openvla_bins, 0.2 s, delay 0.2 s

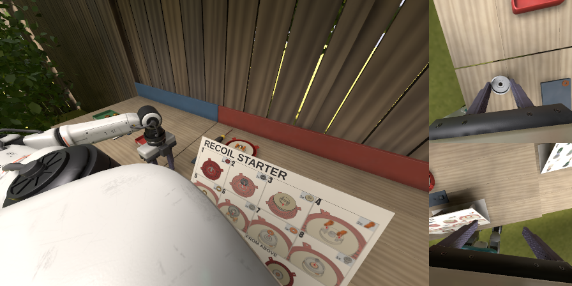R 363 117 104, 0 77 63, 59 51 -63, 128. L -207 122 608, -2 78 63, 58 -50 64, 54. Base. Head 54 39. Camera 520, 0 -77 -63

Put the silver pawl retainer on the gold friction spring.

128 128 128 128 128 128 255 150 113 129 128 128 128 98 128 128 128 128 128
